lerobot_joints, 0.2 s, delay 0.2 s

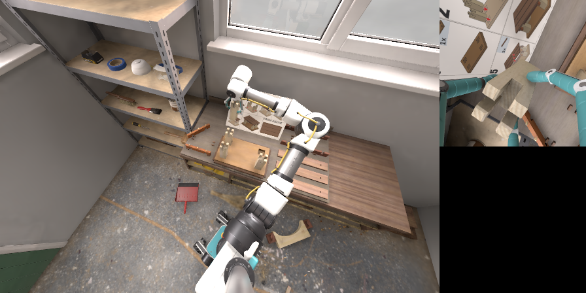R joints 10 114 4 99 99 -83 -91, 515 -651 245, 19 -22 -96, -18 95 -26, 44, tips 0 -25 199, 27 14 201, -25 16 201. Torso joints 242. Base. Head -50 60. Camera 147 -55 949, 32 -38 -87, -77 -64 0
{"j1.pos": 10.1, "j2.pos": 113.8, "j3.pos": 3.6, "j4.pos": 99.3, "j5.pos": 99.4, "j6.pos": -82.9, "j7.pos": -91.1, "grip.pos": 25, "thumb_x.pos": 0.0, "thumb_y.pos": -25.3, "thumb_z.pos": 199.0, "index_x.pos": 26.9, "index_y.pos": 14.4, "index_z.pos": 200.7, "middle_x.pos": -25.2, "middle_y.pos": 16.0, "middle_z.pos": 200.6, "t1.pos": 242.4, "forward.pos": 0.0, "left.pos": 0.0, "turn_left.pos": 0.0, "pan.pos": -50.0, "tilt.pos": 60.0}

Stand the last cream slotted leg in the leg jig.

{"j1.pos": 25.6, "j2.pos": 114.6, "j3.pos": -12.0, "j4.pos": 108.0, "j5.pos": 101.1, "j6.pos": -86.7, "j7.pos": -69.3, "grip.pos": 17, "thumb_x.pos": 0.0, "thumb_y.pos": -18.8, "thumb_z.pos": 197.5, "index_x.pos": -1.4, "index_y.pos": 7.1, "index_z.pos": 193.2, "middle_x.pos": 1.9, "middle_y.pos": 8.3, "middle_z.pos": 193.1, "t1.pos": 242.7, "forward.pos": -0.1, "left.pos": 0.0, "turn_left.pos": 0.0, "pan.pos": -49.9, "tilt.pos": 59.9}
